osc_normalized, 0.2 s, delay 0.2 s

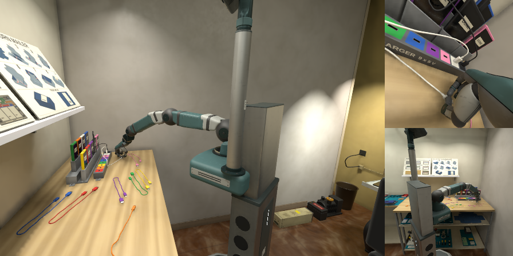R 830 94 6, 0 -15 -99, 95 30 -5, 0, tips 17 38 104, 18 57 108, 7 43 73. Base. Camera -344 781 501, 61 -77 -20, -78 -62 3

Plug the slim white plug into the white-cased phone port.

[-0.007, -0.002, -0.004, 0.000, 0.000, 0.000, 0.99, 0.000, 0.000, 0.000, 0.000, 0.000, 0.000, 0.000, 0.000, 0.000, 0.000, 0.000, 0.000]
